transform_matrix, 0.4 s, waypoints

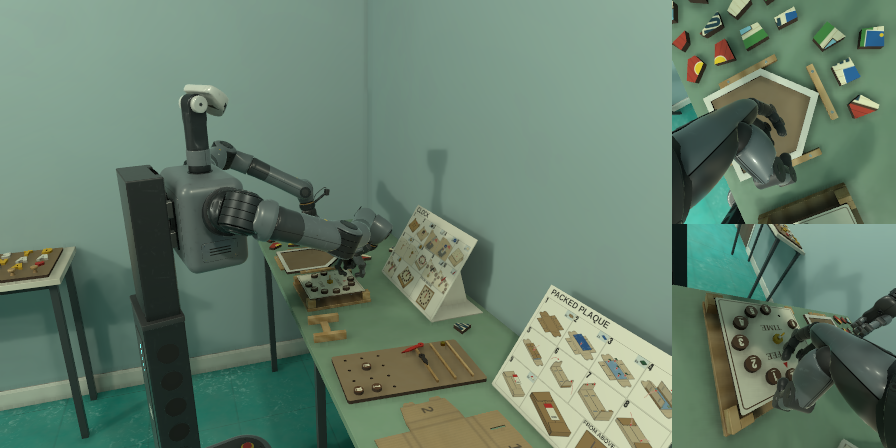R 558 47 72, 0 1 -100, -50 86 0, 14, tips 16 25 107, 26 67 109, 6 44 66, -13 42 58. L 601 355 107, 8 -71 -70, -8 -71 70, 14, tips 17 -25 107, 26 -68 109, 6 -44 74, -13 -40 67. Base. Camera -292 -1381 830, 46 83 -32, 87 -49 -2
right matrix: -0.865 -0.502 0.003 0.558 -0.502 0.865 0.007 0.047 -0.006 0.004 -1.000 0.072; gripper: 0.014; thumb: 0.016 0.025 0.107; index: 0.026 0.067 0.109; middle: 0.006 0.044 0.066; ring: -0.013 0.042 0.058
left matrix: 0.993 -0.084 0.077 0.601 -0.005 -0.709 -0.705 0.355 0.114 0.700 -0.705 0.107; gripper: 0.014; thumb: 0.017 -0.025 0.107; index: 0.026 -0.068 0.109; middle: 0.006 -0.044 0.074; ring: -0.013 -0.040 0.067
base: 0.000 0.000 0.000

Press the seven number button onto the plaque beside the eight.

right matrix: -0.877 -0.480 0.006 0.525 -0.480 0.877 0.004 -0.030 -0.008 0.001 -1.000 0.087; gripper: 0.015; thumb: 0.017 0.025 0.108; middle: 0.006 0.044 0.073; ring: -0.013 0.041 0.065
left matrix: 0.993 -0.084 0.078 0.601 -0.005 -0.710 -0.704 0.355 0.114 0.699 -0.706 0.108; index: 0.026 -0.067 0.109
base: 0.000 0.000 -0.001
